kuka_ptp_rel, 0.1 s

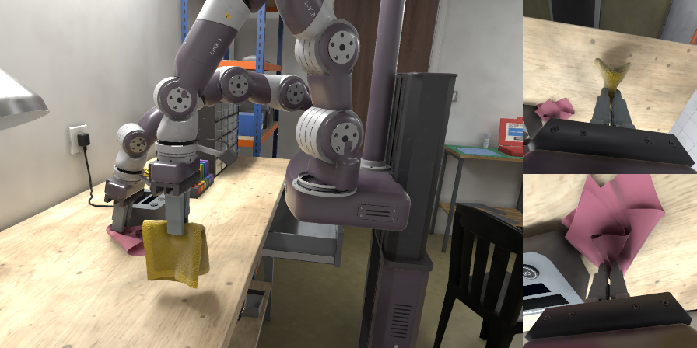R joints -37 68 4 54 -11 45 47, 549 144 187, 22 -1 -97, 3 100 0, 9. L joints 31 8 21 121 0 30 -34, 317 343 295, 1 0 -100, 5 100 0, 9. Torso joints 778. Base. Camera 86 906 562, 14 -95 -27, -99 -16 4

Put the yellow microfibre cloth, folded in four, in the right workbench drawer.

R: GRIP(4.6)
L: GRIP(5.2)
